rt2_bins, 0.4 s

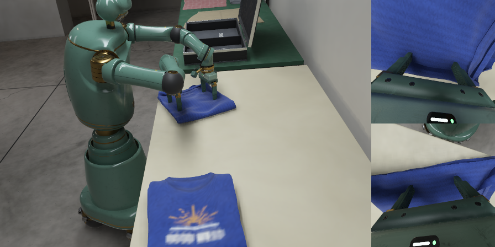R 370 -91 20, 1 0 -100, -42 91 -1, 100. L 544 -10 21, 1 0 -100, -42 91 -1, 100. Base. Camera 456 -1730 864, -2 86 -50, 100 -3 -9

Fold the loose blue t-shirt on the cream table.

0 130 116 128 129 128 163 24 117 140 128 127 129 165 24 128 128 128
